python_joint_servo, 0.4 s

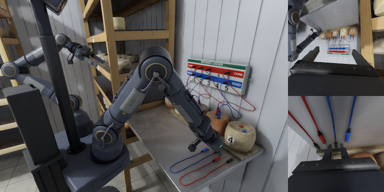R joints 57 21 9 111 39 4 -72, 414 -536 900, 54 -20 -81, 36 93 0, 26. L joints -31 -39 8 113 4 64 -17, 230 103 1292, 52 -63 -58, 77 64 0, 110. Torso joints 519. Base. Camera -213 -681 1404, 67 65 -36, 68 -73 -5
right.servo_j([0.987, 0.365, 0.163, 1.929, 0.677, 0.070, -1.259])
right.gripper.move(0.026)
left.servo_j([-0.542, -0.678, 0.147, 1.981, 0.070, 1.119, -0.300])
left.gripper.move(0.110)
torso.move(0.519)
base.move(0.000, 0.000, 0.000)

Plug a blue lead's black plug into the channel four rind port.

right.servo_j([1.022, 0.383, 0.205, 1.934, 0.684, 0.043, -1.274])
